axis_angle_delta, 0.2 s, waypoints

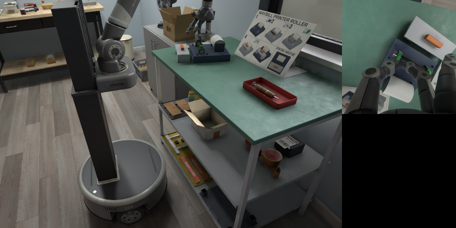R 607 144 1032, -12 -2 -99, -27 96 2, 0, tips 0 -11 176, 30 118 163, 0 7 178, -30 121 160. Base. Camera 49 -1201 1478, 20 80 -57, 96 -27 -3

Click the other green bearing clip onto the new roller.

position: -0.1 -0.1 -0.4; rotation: 0.04 -0.22 -0.98 7.2; thumb: 0.0 0.3 -0.1; index: 0.0 -0.3 0.3; middle: 0.0 -0.5 -0.2; ring: 0.0 -0.8 0.6
base: 0.0 0.0 0.0
